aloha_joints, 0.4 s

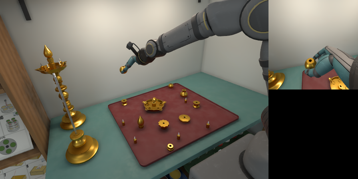R joints -38 15 -23 101 13 6 55, 600 203 1142, 39 65 -65, 86 -50 1, 21, tips 13 16 104, 12 60 105, 6 38 53. Torso joints 589. Base. Camera -24 417 1378, 82 -33 -47, -42 -90 -10
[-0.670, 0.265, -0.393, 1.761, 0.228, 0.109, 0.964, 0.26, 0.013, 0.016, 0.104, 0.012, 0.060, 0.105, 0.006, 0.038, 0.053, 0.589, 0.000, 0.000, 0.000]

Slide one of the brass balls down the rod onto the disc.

[-0.807, 0.240, -0.349, 1.589, 0.177, 0.302, 0.991, 0.07, 0.014, 0.027, 0.102, 0.014, 0.049, 0.102, 0.006, 0.038, 0.053, 0.589, 0.000, 0.000, 0.000]
